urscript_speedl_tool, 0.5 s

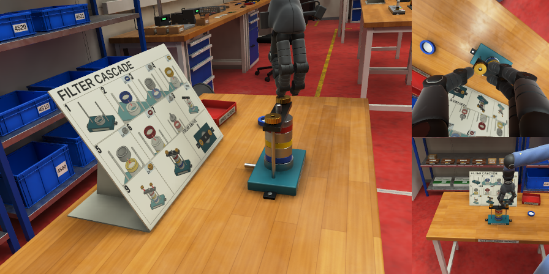R 151 224 744, 0 100 0, 11 0 -99, 28, tips 0 -25 175, 15 25 177, -15 25 177. Base. Camera 1254, -4 41 91, 100 9 0

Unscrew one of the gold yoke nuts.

speedl(in_tool([0.000, -0.001, 0.045, 0.00, 0.01, 1.39]), a=5)
rq_move(196)
set_thumb([0.000, 0.000, 0.000])
set_index([0.000, 0.000, 0.000])
set_middle([0.000, 0.000, 0.000])
set_base([0.000, 0.000, 0.000])
